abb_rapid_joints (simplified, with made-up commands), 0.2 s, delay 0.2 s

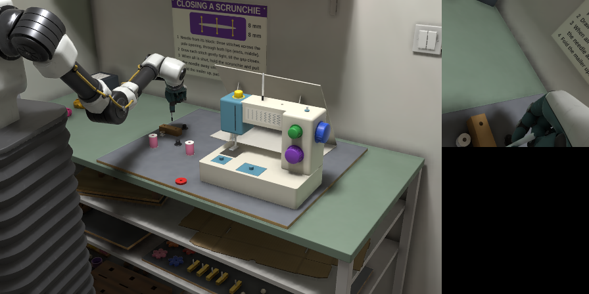R joints 36 2 68 20 -67 -28, 636 -195 910, 6 3 -100, 90 43 7, 0, tips 17 36 106, 19 53 108, 7 44 68, -10 41 61, -21 40 55. Torso joints 431. Base. Camera -921 -988 1570, 84 33 -42, 35 -94 -2
MoveAbsJ [36.1,2.1,68.2,20.2,-67.1,-27.9], v10, fine, tool0;
g_MoveTo 0.0;
Set_thumb [17.1,35.6,106.1];
Set_index [18.9,53.2,107.7];
Set_middle [6.8,43.5,68.4];
Set_ring [-9.6,41.3,61.0];
Set_little [-21.3,40.4,55.0];
Set_torso [431.1];
Set_base [0.0,0.0,0.0];

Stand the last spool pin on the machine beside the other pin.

MoveAbsJ [36.3,2.4,68.5,20.5,-67.4,-27.9], v10, fine, tool0;
g_MoveTo 0.4;
Set_thumb [17.3,36.7,105.4];
Set_index [18.9,52.0,107.0];
Set_middle [6.7,43.5,68.3];
Set_ring [-9.7,41.3,61.3];
Set_little [-21.0,40.4,54.9];
Set_base [-0.1,-0.1,0.0];
